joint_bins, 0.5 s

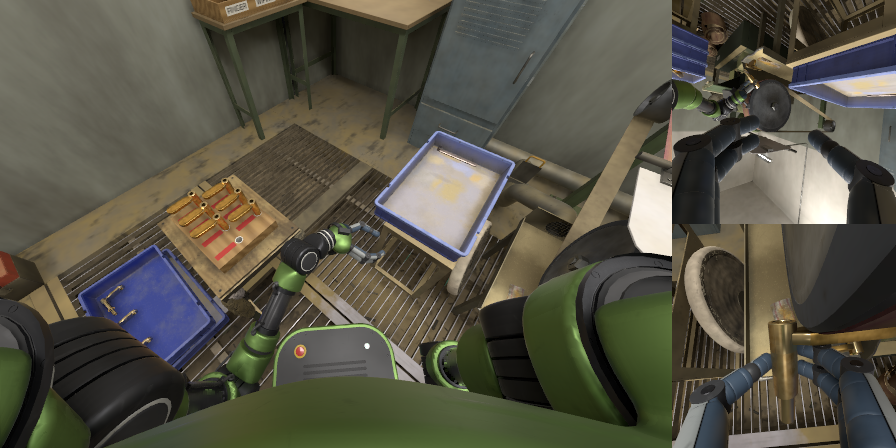R joints 94 0 102 53 -107 43, 194 -649 511, 41 -43 -81, -72 -69 0, 20, tips 0 -19 144, 12 19 147, -12 18 146. L joints -31 -11 126 27 -46 -127, 391 -146 692, -5 -94 -35, 100 -5 -3, 51, tips 0 35 146, 12 -34 146, -12 -34 147. Torso joints 292. Base. Head -4 58. Camera 100 -7 1283, 53 -4 -85, -7 -100 0

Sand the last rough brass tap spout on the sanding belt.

128 128 128 128 128 128 11 128 128 128 128 128 128 128 128 128 128 128 128 128 128 128 104 128 128 128 128 128 128 128 128 128 128 128 128 128 128 128
